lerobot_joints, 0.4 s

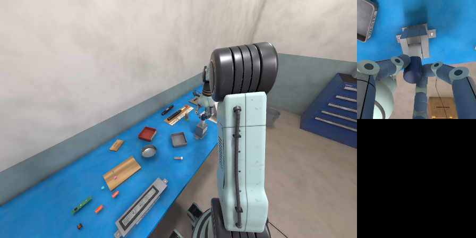R joints 52 16 94 9 65 72, 302 -373 159, 0 1 -100, -60 -80 -1, 17, tips 0 -19 146, 3 14 142, -9 15 145. Torso joints 201. Base. Camera 34 146 610, 52 -57 -64, -74 -67 0
{"j1.pos": 51.8, "j2.pos": 15.5, "j3.pos": 93.7, "j4.pos": 9.4, "j5.pos": 64.9, "j6.pos": 71.6, "grip.pos": 12, "thumb_x.pos": 0.0, "thumb_y.pos": -18.6, "thumb_z.pos": 145.9, "index_x.pos": 2.9, "index_y.pos": 13.9, "index_z.pos": 142.0, "middle_x.pos": -8.9, "middle_y.pos": 14.7, "middle_z.pos": 144.5, "t1.pos": 201.4, "forward.pos": 0.0, "left.pos": 0.0, "turn_left.pos": 0.0}

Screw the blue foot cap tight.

{"j1.pos": 51.7, "j2.pos": 15.3, "j3.pos": 93.9, "j4.pos": 9.3, "j5.pos": 65.0, "j6.pos": 71.8, "grip.pos": 18, "thumb_x.pos": 0.0, "thumb_y.pos": -23.8, "thumb_z.pos": 146.1, "index_x.pos": 12.7, "index_y.pos": 13.9, "index_z.pos": 143.9, "middle_x.pos": -15.0, "middle_y.pos": 17.3, "middle_z.pos": 145.0, "t1.pos": 201.4, "forward.pos": -0.1, "left.pos": 0.0, "turn_left.pos": 0.0}
